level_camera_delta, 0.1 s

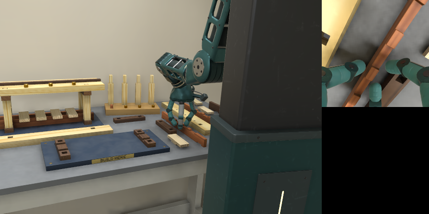R 93 394 1115, 0 100 0, -90 0 -43, 33, tips 0 -25 153, 22 12 152, -21 12 153. Base. Camera 425, 1 28 96, 100 -5 0

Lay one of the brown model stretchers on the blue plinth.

R500509500500500500492t500505500i496498500m505497500 B500500500
